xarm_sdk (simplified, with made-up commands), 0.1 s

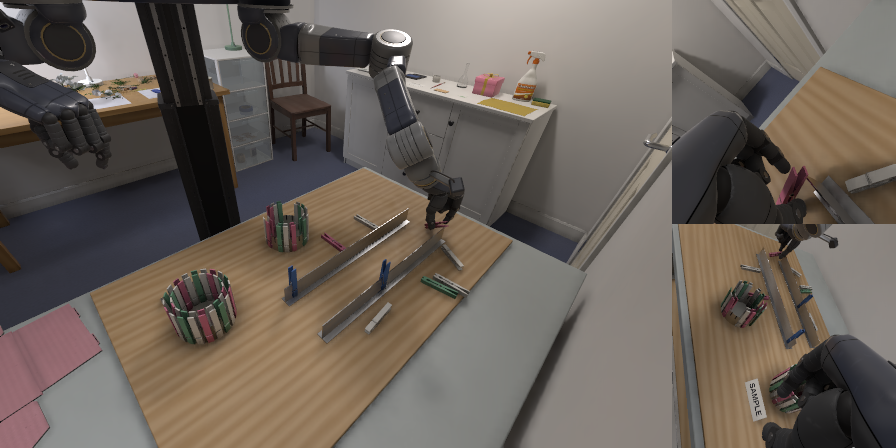R 404 -168 251, 0 0 -100, 36 93 0, 14, tips 15 26 124, 15 68 125, 7 44 74, -10 41 66, -21 39 59. L 539 460 48, 0 5 -100, 4 -100 -5, 15, tips 15 -26 124, 15 -68 125, 6 -43 75, -10 -40 66, -22 -39 59. Base. Camera 942 -14 473, -70 36 -61, 42 90 4
right.set_servo_cartesian([404.3, -168.0, 250.5, 179.8, -0.1, 158.6])
right.set_gripper_position(128)
right.move_thumb(14.5, 26.2, 124.1)
right.move_index(15.2, 67.6, 125.3)
right.move_middle(6.5, 43.7, 73.8)
right.move_ring(-9.9, 40.7, 65.7)
right.move_little(-21.2, 39.2, 59.5)
left.set_servo_cartesian([539.3, 460.5, 48.1, -177.3, 0.0, 2.3])
left.set_gripper_position(132)
left.move_thumb(14.9, -25.8, 124.2)
left.move_index(15.0, -68.0, 125.3)
left.move_middle(6.4, -43.4, 74.6)
left.move_ring(-9.6, -40.2, 65.9)
left.move_little(-21.6, -39.2, 59.2)
base.move(0.0, 0.0, 0.0)

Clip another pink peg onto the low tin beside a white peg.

right.set_servo_cartesian([404.1, -168.1, 250.5, 179.7, -0.1, 158.6])
right.set_gripper_position(130)
right.move_thumb(14.7, 26.7, 123.8)
right.move_index(14.4, 67.8, 125.0)
right.move_middle(6.5, 43.8, 74.0)
right.move_ring(-9.9, 40.9, 65.0)
right.move_little(-20.8, 39.2, 59.2)
left.set_servo_cartesian([539.7, 460.0, 45.9, -177.3, -0.1, 2.2])
left.set_gripper_position(130)
left.move_thumb(14.9, -25.8, 123.9)
left.move_index(15.5, -68.2, 125.4)
left.move_middle(6.3, -43.4, 74.0)
left.move_ring(-9.6, -40.2, 65.7)
left.move_little(-21.4, -38.9, 59.3)
